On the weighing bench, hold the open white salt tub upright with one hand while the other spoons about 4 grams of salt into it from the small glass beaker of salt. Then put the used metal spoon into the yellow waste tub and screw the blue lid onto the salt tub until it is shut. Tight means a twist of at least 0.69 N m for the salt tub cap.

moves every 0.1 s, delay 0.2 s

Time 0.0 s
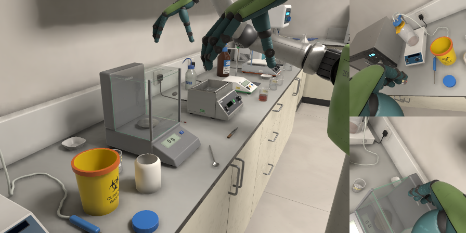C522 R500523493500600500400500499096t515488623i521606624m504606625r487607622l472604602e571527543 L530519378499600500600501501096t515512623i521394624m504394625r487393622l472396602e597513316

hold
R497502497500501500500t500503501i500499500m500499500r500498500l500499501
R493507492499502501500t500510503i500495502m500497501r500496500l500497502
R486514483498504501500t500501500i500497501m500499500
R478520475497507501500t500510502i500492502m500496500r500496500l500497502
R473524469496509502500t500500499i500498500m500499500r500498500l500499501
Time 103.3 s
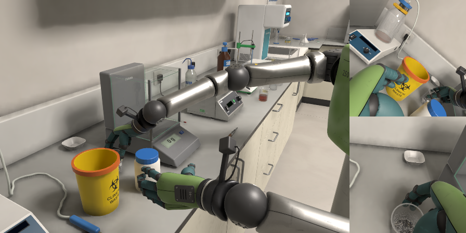C522 R448615457464589471438500578051t515514624i525578625m506581625r490543556l478542551e554557494 L496584388482528594598500519096t515511623i521400626m504395625r488395622l472397603e604574308

Rt500490500i500510500m500510500r500499502l500500503
Rt500491500i499510500r500498506l500499504
Rm500504500r500499504l501498506
Rr500499507
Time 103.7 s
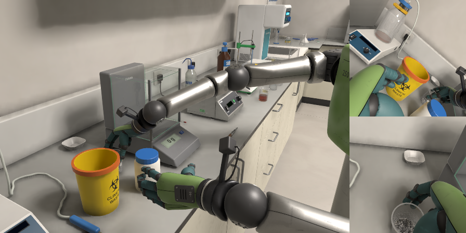C522 R448615457464589471438500578062t515508625i525584625m506586626r490542557l478542552e554557494 L496584388482528594598500519096t515511623i521400626m504395625r488395622l472397603e604574308

Rr500499505l500500502
R500498500r500499503l500500502
R500493499r500500501
R501485499r500500501l501499502
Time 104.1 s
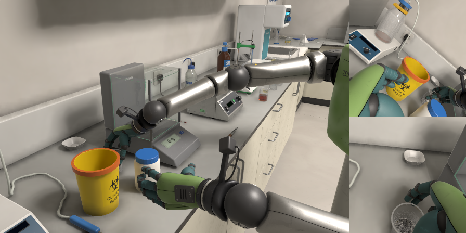C522 R448615457464589472438500578073t515503625i524590625m506591626r490541563l478540558e554557494 L496584388482528594598500519096t515511623i521400626m504395625r488395622l472397603e604574308

R501474499l501499501
R502465497
R506461495e499476508
R511460492e500473509
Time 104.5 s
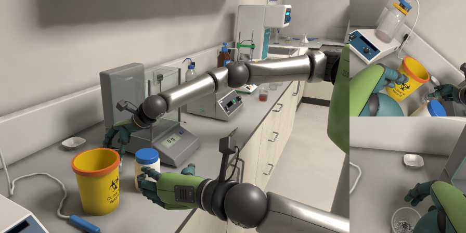C522 R449608457464589472438500578073t515503624i524590625m506591626r490540566l479539560e554554496 L496584388482528594598500519096t515511623i521400626m504395625r488395622l472397603e604574308

R517460488
R522461485
R525461483500500499500
R526463484
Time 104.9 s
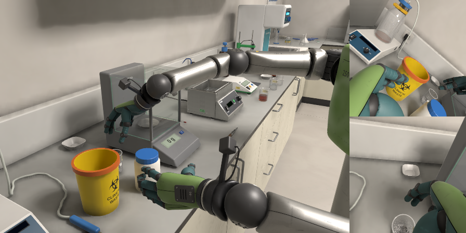C522 R454591453464589472438500578073t515503625i524590625m506591626r490540566l479539560e554543500 L496584388482528594598500519096t515511623i521400626m504395625r488395622l472397603e604574308

R529465483e504476507
R533468485e505476508
R536470486e505479509
R535474486e505482507
